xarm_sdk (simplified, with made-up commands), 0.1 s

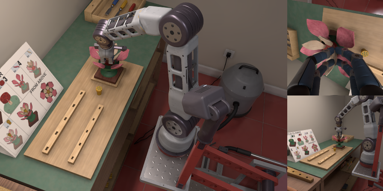R 714 -241 189, 8 -37 -93, -23 90 -37, 0, tips 18 -8 146, 18 6 146, -18 6 146, -18 -8 146. Base. Camera 356 687 1147, 11 -62 -78, -96 -28 9
arm.set_servo_cartesian([713.6, -240.8, 188.7, -158.0, -0.8, -166.1])
arm.set_gripper_position(0)
arm.move_thumb(18.3, -7.7, 146.3)
arm.move_index(18.4, 6.0, 146.4)
arm.move_middle(-18.4, 6.3, 146.2)
arm.move_ring(-18.4, -8.0, 145.9)
base.move(0.0, 0.0, 0.0)

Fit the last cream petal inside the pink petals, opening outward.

arm.set_servo_cartesian([713.6, -240.8, 182.7, -158.0, -0.8, -166.1])
arm.move_thumb(18.5, 7.2, 138.4)
arm.move_index(18.4, -15.0, 134.5)
arm.move_middle(-18.4, -10.8, 138.0)
arm.move_ring(-18.4, 8.0, 137.9)
base.move(0.0, 0.1, 0.0)
